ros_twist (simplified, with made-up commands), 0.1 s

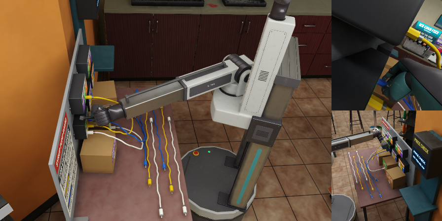R 720 414 983, 35 -13 -93, 36 -90 26, 8, tips 12 36 121, 23 61 123, 4 59 123, -8 29 64, -17 31 57. Base. Camera 83 1433 2095, 17 -73 -66, -96 -29 6

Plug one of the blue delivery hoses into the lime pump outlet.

twist: {linear: {x: -0.024, y: -0.021, z: 0.004}, angular: {x: 0.00, y: 0.00, z: 0.00}}
gripper: {position: 0.000}
thumb: {thumb_x: -0.003, thumb_y: -0.020, thumb_z: 0.015}
index: {index_x: 0.001, index_y: 0.015, index_z: 0.005}
middle: {middle_x: 0.005, middle_y: 0.010, middle_z: 0.005}
ring: {ring_x: 0.000, ring_y: 0.000, ring_z: 0.000}
little: {little_x: 0.000, little_y: 0.000, little_z: 0.000}
cmd_vel: {linear: {x: 0.000, y: 0.000}, angular: {z: 0.00}}
